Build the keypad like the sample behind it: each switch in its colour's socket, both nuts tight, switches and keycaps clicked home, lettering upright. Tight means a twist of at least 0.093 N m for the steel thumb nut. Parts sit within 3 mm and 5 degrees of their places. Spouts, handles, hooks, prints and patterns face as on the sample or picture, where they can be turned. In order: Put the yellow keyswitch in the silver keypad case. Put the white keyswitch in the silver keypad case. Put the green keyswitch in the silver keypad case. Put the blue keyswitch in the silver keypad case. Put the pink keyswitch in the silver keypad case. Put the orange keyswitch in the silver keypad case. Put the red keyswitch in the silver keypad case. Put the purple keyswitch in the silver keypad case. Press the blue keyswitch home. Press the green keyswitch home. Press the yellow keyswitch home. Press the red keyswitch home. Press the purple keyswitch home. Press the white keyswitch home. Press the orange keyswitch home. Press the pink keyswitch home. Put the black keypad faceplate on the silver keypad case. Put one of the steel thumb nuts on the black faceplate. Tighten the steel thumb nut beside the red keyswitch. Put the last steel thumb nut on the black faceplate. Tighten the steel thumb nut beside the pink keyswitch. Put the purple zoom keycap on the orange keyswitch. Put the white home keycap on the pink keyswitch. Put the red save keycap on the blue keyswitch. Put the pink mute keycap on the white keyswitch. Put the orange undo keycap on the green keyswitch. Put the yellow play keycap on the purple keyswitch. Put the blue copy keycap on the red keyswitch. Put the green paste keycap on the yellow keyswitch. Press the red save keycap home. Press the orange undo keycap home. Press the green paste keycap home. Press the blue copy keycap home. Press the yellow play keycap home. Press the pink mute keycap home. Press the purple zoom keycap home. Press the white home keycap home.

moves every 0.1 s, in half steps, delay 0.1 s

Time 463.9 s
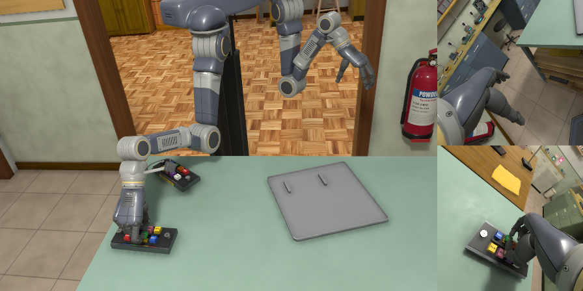C534 R424682425500600500482500402005t518532607i518560608m507545562r490543556l478542551e464663509 L602658569500600500427500569096t515512623i521394624m504394625r487393622l472396602e553672610

hold
hold
R498498504498504500500
R498500504498508500500
R500504502500506500500
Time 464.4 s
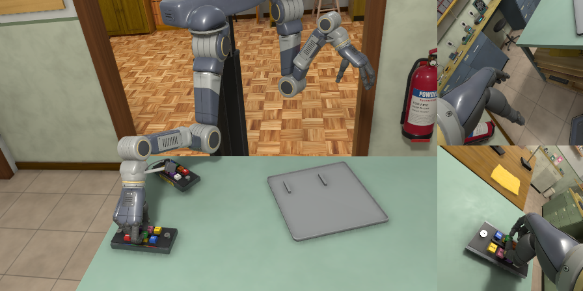C534 R424682425500600500479500402005t517532607i518560608m507545562r490543556l478542551e465663510 L602658569500600500427500569096t515512623i521394624m504394625r487393622l472396602e553672610

R500508502500504500500
R500510502
R500510502
R500506502
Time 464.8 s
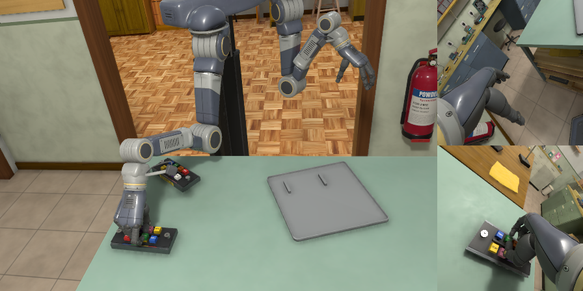C534 R424685425500600500478500403005t517532607i518560608m507545562r490543556l478542551e465664510 L602658569500600500427500569096t515512623i521394624m504394625r487393622l472396602e553672610

R500502504
R500500504
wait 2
Rt500503499i501496498
Rt500499500i500499500
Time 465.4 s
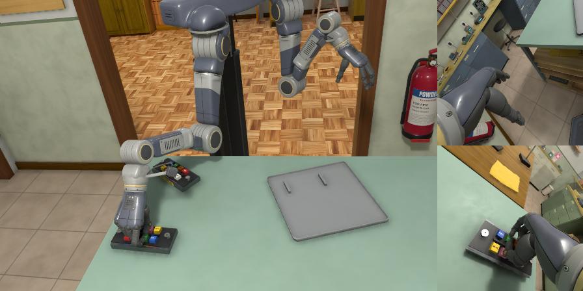C534 R424685425500600500478500403005t517533607i518560608m507545562r490543556l478542551e465664511 L602658569500600500427500569096t515512623i521394624m504394625r487393622l472396602e553672610

Rt500498500i500502500
Rt500497501i499503500
R500498502t500497500i499504500
Ri499504500m500500501r500499501l500500501
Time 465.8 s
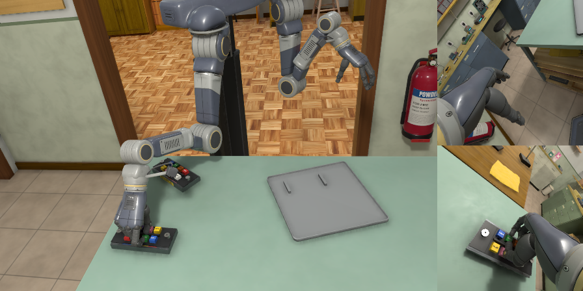C534 R424685425500600500478500403008t517531607i518562608m507545562r490543556l478542551e465664511 L602658569500600500427500569096t515512623i521394624m504394625r487393622l472396602e553672610

hold
Ri500501500
hold
hold
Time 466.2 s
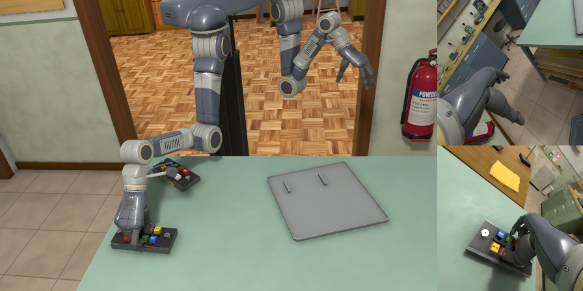C534 R424685425500600500478500403011t517529606i517565608m507545563r490542557l478542552e465664511 L602658569500600500427500569096t515512623i521394624m504394625r487393622l472396602e553672610

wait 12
Rt500500501
hold
hold
hold
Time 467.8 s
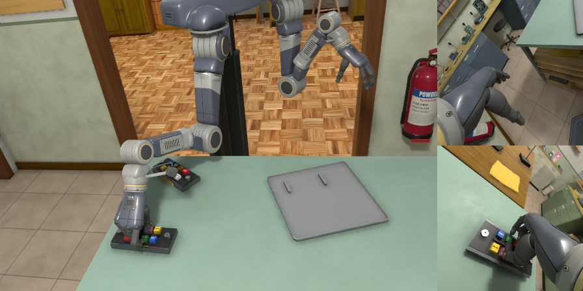C534 R424685425500600500478500403011t518529607i518565608m507545563r490542557l478542552e465664511 L602658569500600500427500569096t515512623i521394624m504394625r487393622l472396602e553672610

hold
hold
Rt500499500
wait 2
R500492502
R498484504
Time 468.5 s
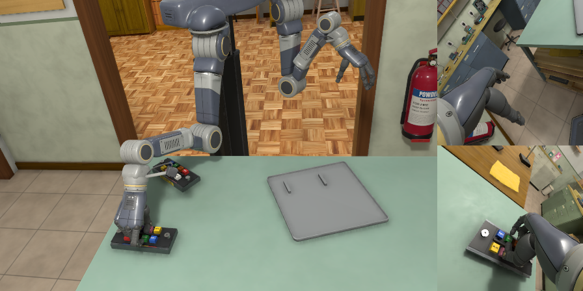C534 R424685425500600500478500403011t517529607i517565608m507545563r490542557l478542552e465664510 L602658569500600500427500569096t515512623i521394624m504394625r487393622l472396602e553672610

R493468509m500499503r500500502l501499502
R487456513t500501500m500499507r500499504l501498503
R481462517m500498507l500499502
R476482524i500500499m499500506r500497504l500499505
